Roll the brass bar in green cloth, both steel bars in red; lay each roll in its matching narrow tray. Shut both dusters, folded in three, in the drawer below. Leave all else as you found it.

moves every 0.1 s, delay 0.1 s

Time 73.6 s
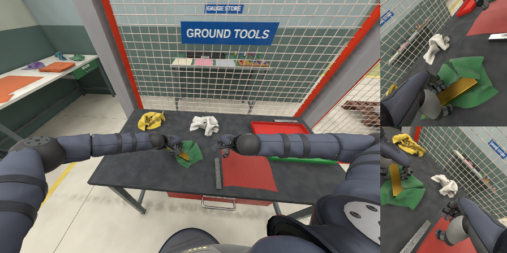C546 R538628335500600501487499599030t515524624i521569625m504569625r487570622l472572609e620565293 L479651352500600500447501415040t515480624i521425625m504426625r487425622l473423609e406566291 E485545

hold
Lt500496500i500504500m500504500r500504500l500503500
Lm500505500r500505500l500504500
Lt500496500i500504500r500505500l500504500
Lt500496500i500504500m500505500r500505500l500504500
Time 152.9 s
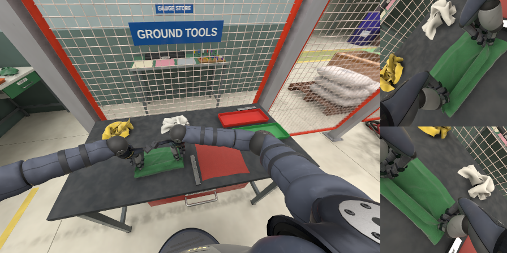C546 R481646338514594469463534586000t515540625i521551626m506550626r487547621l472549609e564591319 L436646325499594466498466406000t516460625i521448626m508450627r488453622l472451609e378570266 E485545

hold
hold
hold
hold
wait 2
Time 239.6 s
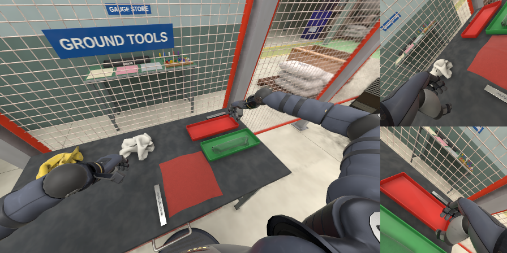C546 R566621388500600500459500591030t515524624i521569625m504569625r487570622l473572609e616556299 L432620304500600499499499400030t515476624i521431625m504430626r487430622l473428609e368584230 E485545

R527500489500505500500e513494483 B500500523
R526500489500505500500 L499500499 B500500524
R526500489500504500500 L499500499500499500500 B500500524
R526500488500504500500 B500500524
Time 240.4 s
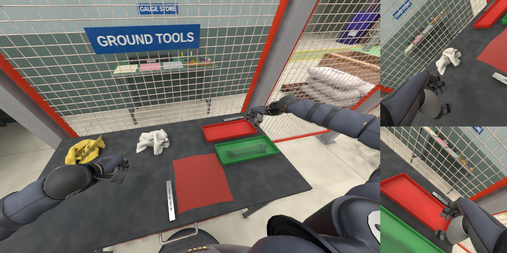C546 R588621378500600501472499596030t515524624i521569625m504569625r487570622l473572609e626554284 L431621304500600499500499400030t515476624i521431625m504430626r487430622l473428609e368584231 E485545

R526500486499504500500 B500500524
R526500484500504500500 B500500524
R526500483500505500500 B500500525
R526500483500505500500 B500500525
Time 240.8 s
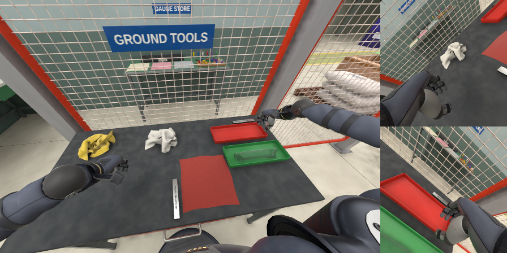C546 R602621371500600500480500598030t515524624i521569625m504569625r487570622l473572609e630553273 L431621304500600499500499400030t515476624i521431625m504430626r487430622l473428609e368583229 E485545

R525499483500505500500 B500500524
R525500482500505500500 B500500523
R525500482500505500500e506499478 L501500501 B500500523
R524500482500504500500e505500479 B500500523
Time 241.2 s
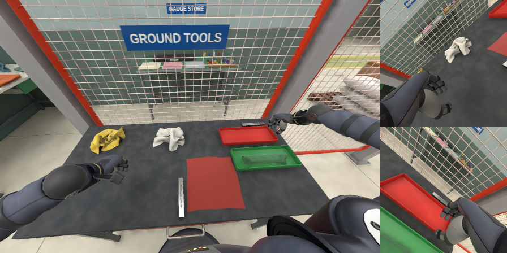C546 R613621363500600500487500599030t515524624i521569625m504569625r487570622l473572609e633551264 L431621304500600499500499400030t515476624i521431625m504430626r487430622l473428609e368583229 E485545

R523500482499504500500e504499480 B500500523
R522500482499505500500e503498480 B500500523
R521500481500505500500 L500501500 B500500522
R521500481500504500500 B500500521
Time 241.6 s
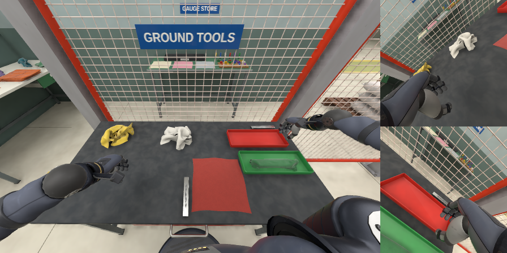C546 R622621356500600500493500600030t515524624i521569625m504569625r487570622l473572609e634551256 L431620304500600499500499400030t515476624i521431625m504430626r487430622l473428609e368583231 E485545

R521500481500504500500 L501500500500501500500 B500500521
R520500482500504500500 B500500520
R518500482500504500500 L501500501 B500500519
R518500482500504500500 L501500501 B500500519
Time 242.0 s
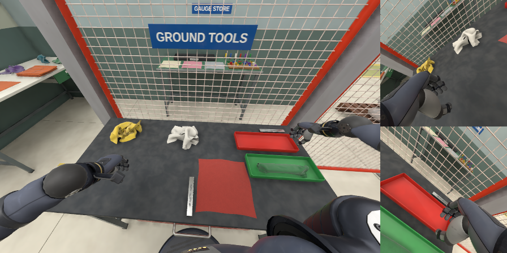C546 R631621348500600500500500600030t515524624i521569625m504569625r487570622l473572609e635549247 L432621304500600499499499400030t515476624i521431625m504430626r487430622l473428609e368584231 E485545

R517500482500504500500 B500500519
R516500483500504500500e499501483 B500500518
R515500483500504500500 L501500501 B500500517
R515500483500503500500 L502500501500501500500 B500500516
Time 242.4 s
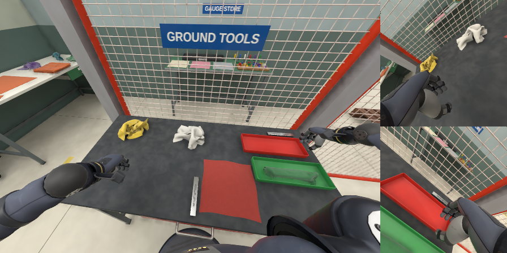C546 R638621340500600500506500600030t515524624i521569625m504569625r487570622l473572609e634548240 L432621304500600499499499400030t515476624i521431625m504430626r487430622l473428609e368584231 E485545

R515500483499503500500 L502500501 B500500515
R514500484499503500500 B500500514
R512499485500503500500 L501500501 B500500513
R511500486500503500500 L501500501 B500500512
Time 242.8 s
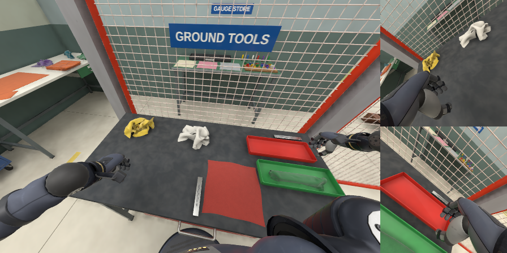C546 R645621332500600500511500599030t515524624i521569625m504569625r487570622l473572609e633548233 L433621305500600499498499400030t515476624i521431625m504430626r487430622l473428609e369584232 E485545

R510500487500503500500 L501500501 B500500512
R510500488500503500500 L501500501500501500500 B500500511
R508500489500502500500 L501499501 B500500509
R508500489500502500500 L501499501 B500500508
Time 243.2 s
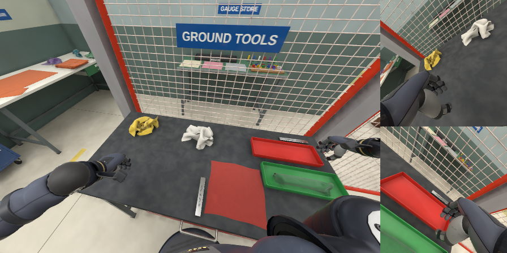C546 R649621327500600500515500599030t515524624i521569625m504569625r487570622l473572609e632547229 L433621305500600499497499400030t515476624i521431625m504430626r487430622l473428609e369585232 E485545

R507500490500502500500 L501500501 B500500508
R506500491 L501500501 B500500507
R505500492500501500500 L501500501 B500500505
R505500493500502500500 L502500501500501500500 B500500504
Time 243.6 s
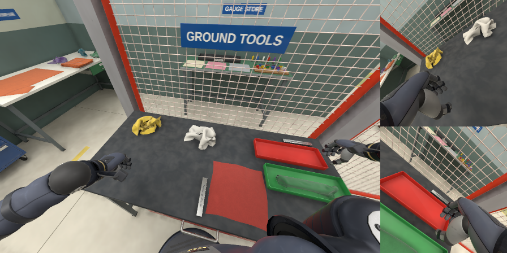C546 R652621322500600500518500598030t515524624i521569625m504569625r487570622l473572609e631546225 L434621306500600499497499400030t515476624i521431625m504430626r487430622l473428609e369585233 E485545

R504500494 L502500501 B500500504
R503500496 L502500501
R503499496500501500500 L501500501
R503500496 L501500502500501500500
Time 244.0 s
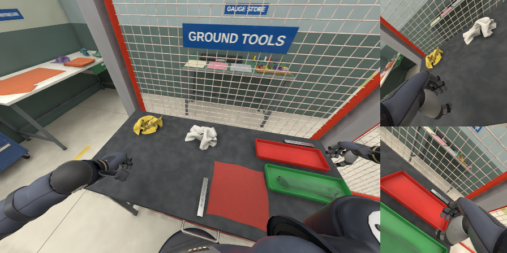C546 R654621320500600500519500598030t515524624i521569625m504569625r487570622l473572609e631546223 L434621306500600499497499400030t515476624i521431625m504430626r487430622l473428609e370586233 E485545

R502500497 L502500501
hold
hold
hold
R503501513
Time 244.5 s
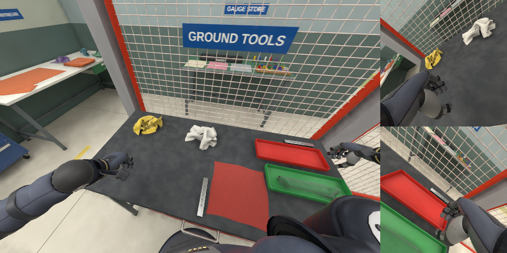C546 R654621319500600500520500598030t515524624i521569625m504569625r487570622l473572609e631546223 L435621306500600499496499400030t515476624i521431625m504430626r487430622l473428609e370586234 E485545

R506503527
R508506537
R509508541
R508509541500501499500
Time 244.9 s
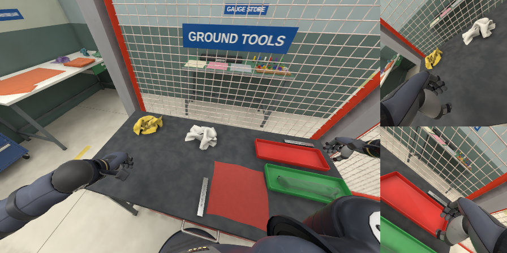C546 R657623332499600500519500598030t515524624i521569625m504569625r487570622l473572609e634549238 L435621306500600499496499400030t515476624i521431625m504430626r487430622l473428609e370586234 E485545

R507509537
R507509533
R507510530500501500500
R506511528
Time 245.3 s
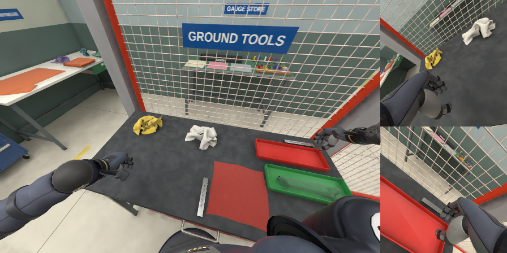C546 R661627348500600500520500598030t515524624i521569625m504569625r487570622l473572609e634552255 L435621306500600499496499400030t515476624i521431625m504430626r487430622l473428609e370586234 E485545

R504512525499500500500
R504513522498500500500
R504514520
R503516518498500499500
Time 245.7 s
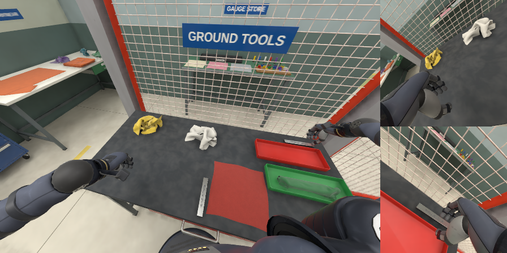C546 R662633359499600497521503598030t515524624i521569625m504569625r487570622l473572609e631554270 L435621306500600499496499400030t515476624i521431625m504430626r487430622l473428609e370586234 E485545

R502516516
R501513512499500500500
R501510508
R501506503
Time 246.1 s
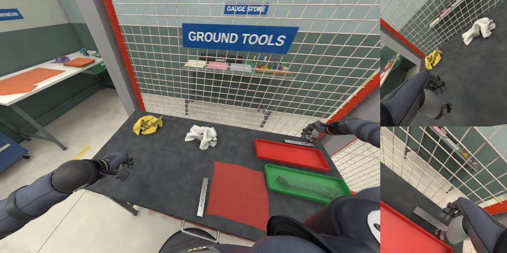C546 R663638364499600495521505598030t515524624i521569625m504569625r487570622l473572609e628555278 L435621306500600499496499400030t515476624i521431625m504430626r487430622l473428609e370586234 E485545

hold
hold
hold
R500504502
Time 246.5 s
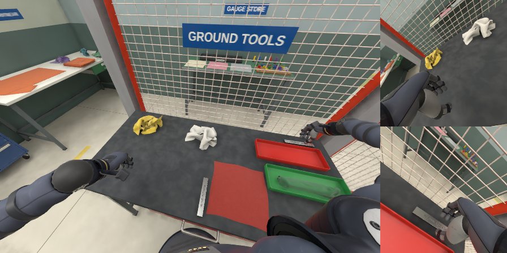C546 R663640365499600495521505598030t515524624i521569625m504569625r487570622l473572609e627556281 L435621306500600499496499400030t515476624i521431625m504430626r487430622l473428609e370586234 E485545

R500509504
R500511505501500500500
R500512505
R501511502
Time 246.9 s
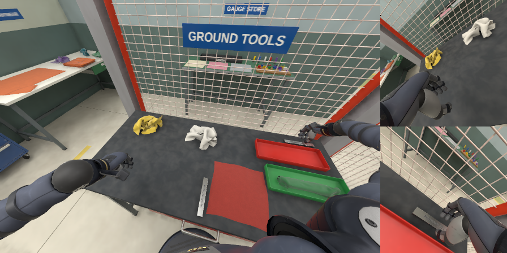C546 R663643367499600496521504598030t515524624i521569625m504569625r487570622l473572609e626558283 L435621306500600499496499400030t515476624i521431625m504430626r487430622l473428609e370586234 E485545

R500510500
R500508500
R500508500
R500508500
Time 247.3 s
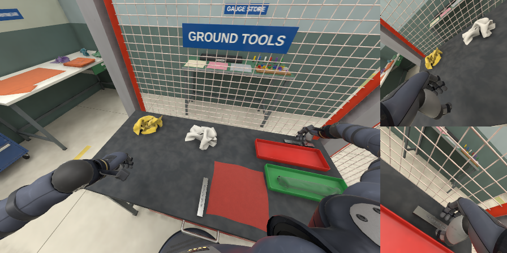C546 R664648367499600496521504598030t515524624i521569625m504569625r487570622l473572609e624562287 L435621306500600499496499400030t515476624i521431625m504430626r487430622l473428609e370586234 E485545

R500506500
R500504500
hold
R500501500
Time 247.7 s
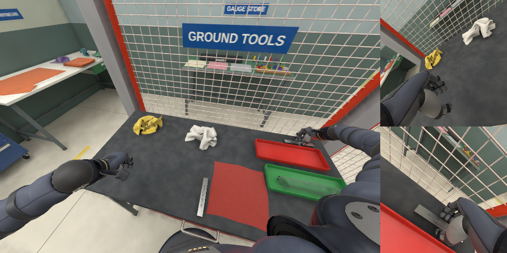C546 R664651367499600496521504598030t515524624i521569625m504569625r487570622l473572609e623563287 L435621306500600499496499400030t515476624i521431625m504430626r487430622l473428609e370586234 E485545

hold
hold
hold
Rt500505500i500495500m500496500r500494500l500495500
hold
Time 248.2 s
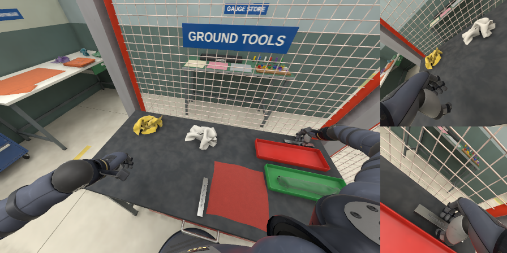C546 R664651367499600496521504598030t515524624i521569625m504569625r487570622l473572609e623563288 L435621306500600499496499400030t515476624i521431625m504430626r487430622l473428609e370586234 E485545

Rt500505500i500495500m500495500r500494500l500495500e501502496
Rt500499500i500495500m500495500r500494500l500495500
R500500499t500499500i500495500m500495500r500494500l500494500
Ri500495500m500495500r500497500l500494500
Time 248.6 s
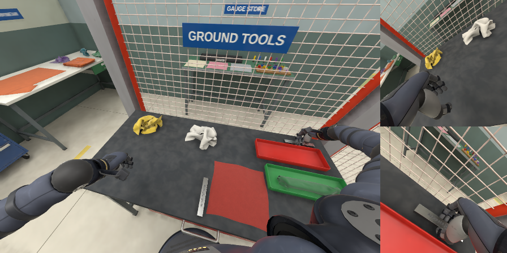C546 R664651367499600496521504598021t515527625i521563626m504563625r487562622l472565610e624564287 L435620306500600499496499400030t515476624i521431625m504430626r487430622l473428609e370586234 E485545

Ri501500500m500495500r501500499l500494500
Ri500501500m500495500l500494500
Rt501509498i500495498m500499499r500498499l500496500
Rt502523493i499487496m501496497r500498499
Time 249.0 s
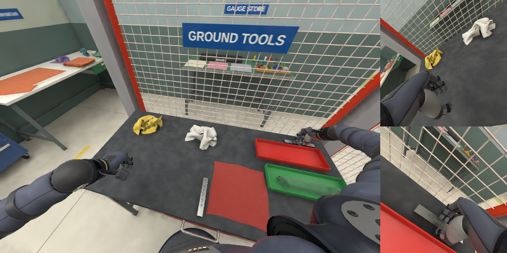C546 R664651367499600496521504598020t515526625i521562626m504560626r488561621l472558610e624564287 L435620306500600499496499400030t515476624i521431625m504430626r487430622l473428609e370586234 E485545

Rt503534487i499482493m501492496r500497499
Rt504535486i499481493m501490496r501496499
Rm500490496
Ri499480492
Rt503534485
hold
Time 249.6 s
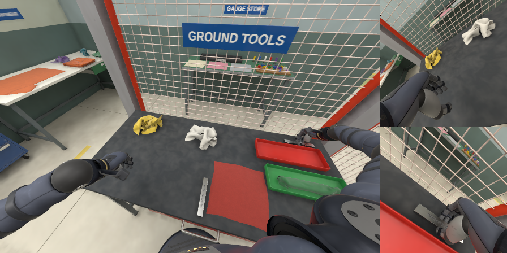C546 R664651367499600496521504598016t515529624i520560626m504560625r488560621l472556610e624564287 L435620306500600499496499400030t515476624i521431625m504430626r487430622l473428609e370586234 E485545

hold
R500500499
hold
hold
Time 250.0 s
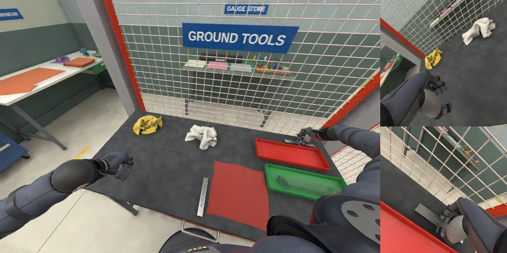C546 R664651367499600496521504598016t515529624i520560626m504560625r488560621l472556610e624563286 L435620306500600499496499400030t515476624i521431625m504430626r487430622l473428609e370586234 E485545

R500498500
R500496501
R500492502
R500489501
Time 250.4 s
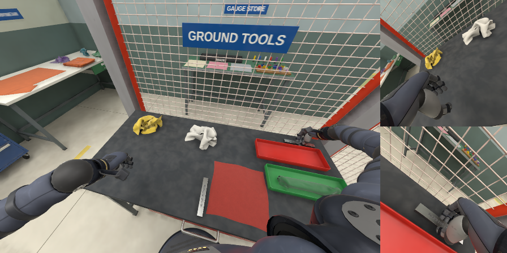C546 R663650367499600496521504598016t516530624i520561626m504560625r488560621l472556610e624563286 L435620306500600499496499400030t515476624i521431625m504430626r487430622l473428609e369586234 E485545

R500486500
R499483499501500499500
R497482498
R496482497502500500500
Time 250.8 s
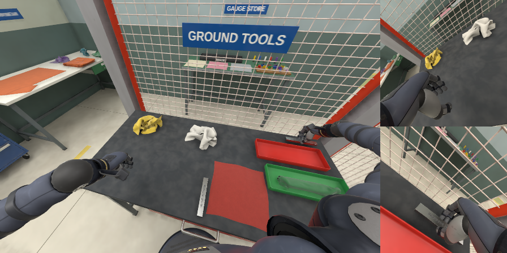C546 R663644367500600497521503598016t516530624i520561626m504560625r488560621l472556610e625560284 L435620306500600499496499400030t515476624i521431625m504430626r487430622l473428609e370586234 E485545

R492484496
R488486496
R483488494501500500500t502533486i500479491m501489495r500496498
R479489493
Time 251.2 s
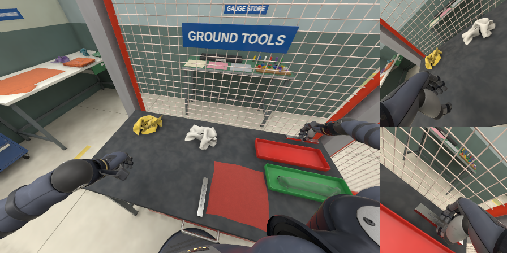C546 R659638366500600499521501598016t516530624i520561626m504560625r488560621l472556610e629556277 L435620306500600499496499400030t515476624i521431625m504430626r487430622l473428609e370586234 E485545

R479491493501500500500
R483493494
R490496497
R496498499
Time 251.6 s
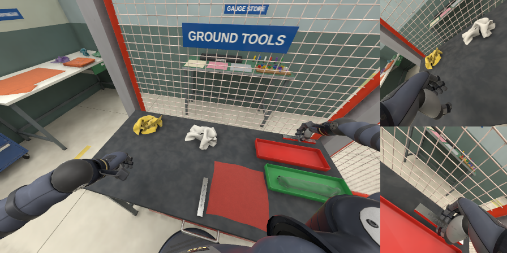C546 R651635363500600500521500598016t516529624i520560626m504560625r488559621l472556610e631553269 L435620306500600499496499400030t515476624i521431625m504430626r487430622l473428609e370586234 E485545

hold
hold
R500498499
hold
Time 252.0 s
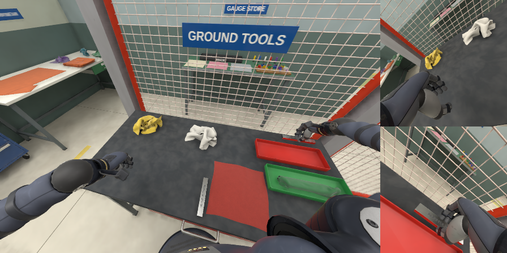C546 R651635363500600500521500598016t516529624i520560626m504560625r488559621l472556610e631553269 L435620306500600499496499400030t515476624i521431625m504430626r487430622l473428609e370586234 E485545

R493498500
R482497501
R470495502
R461494502t501533486r500497499
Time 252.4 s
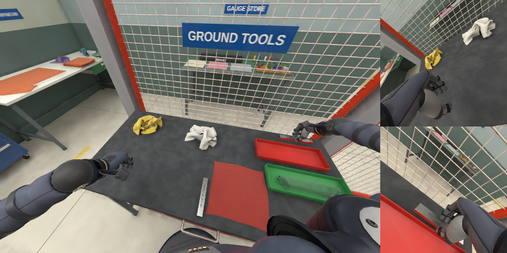C546 R646635363500600500521500598016t516529624i520560626m504560625r488559621l472556610e631553268 L435620306500600499496499400030t515476624i521431625m504430626r487430622l473428609e369586234 E485545

R457494501
R457494500
R458496499
R458497498
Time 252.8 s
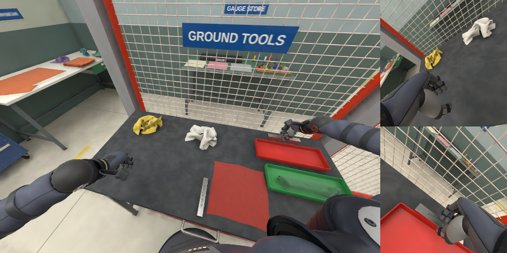C546 R627633364500600500521500598016t516529624i520560626m504560625r487559621l472556610e632552267 L435620306500600499496499400030t515476624i521431625m504430626r487430622l473428609e370586234 E485545

R458498497
R458498497
R457499495
R457500494
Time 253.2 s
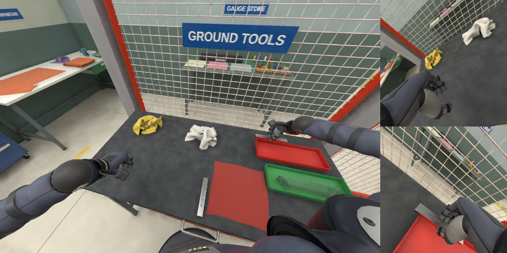C546 R609633363500600500521500598016t516529624i520560626m504560625r487559621l472556610e631552269 L435620306500600499496499400030t515476624i521431625m504430626r487430622l473428609e370586234 E485545

R459500492500499500500
R459500490
R459501489
R458503488t500532487
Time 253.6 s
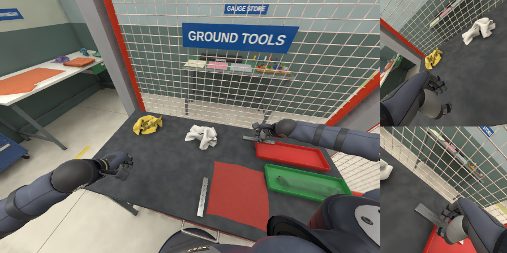C546 R590634359500600500520500598016t516529624i520560626m504560625r487559621l472556610e630554273 L435620306500600499496499400030t515476624i521431625m504430626r487430622l473428609e370586234 E485545

R463503488500499500500
R471502490e495502514
R481500494
R492499498
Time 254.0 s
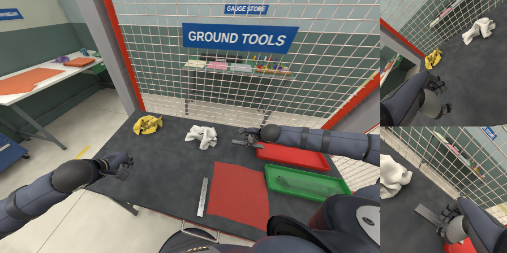C546 R575636354500600501519499598016t515529624i520560626m504560625r487560621l472556610e627556281 L435621306500600499496499400030t515476624i521431625m504430626r487430622l473428609e370586234 E485545

hold
hold
hold
hold
R499498501 B498500500
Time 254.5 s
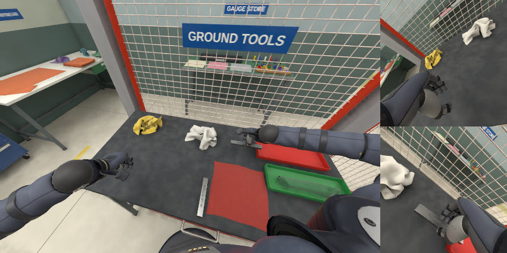C546 R574636354500600500519500598016t515529624i520560626m504560625r487560621l472556610e627556281 L435621306500600499496499400030t515476624i521431625m504430626r487430622l473428609e370586234 E485545

R499498503 B497500500
R499498504 B495500500
R498498506 B493500500
R497498507 B492500500
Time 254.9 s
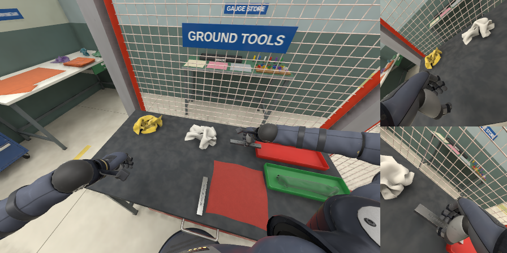C546 R574636356500600500519500598016t515529624i520560626m504560625r487560621l472556610e626557282 L435621306500600499496499400030t515476624i521431625m504430626r487430622l473428609e370586234 E485545

R497498509 B491500500
R497499511 B489500500
R497498511 B488500501
R496497512 B487500501
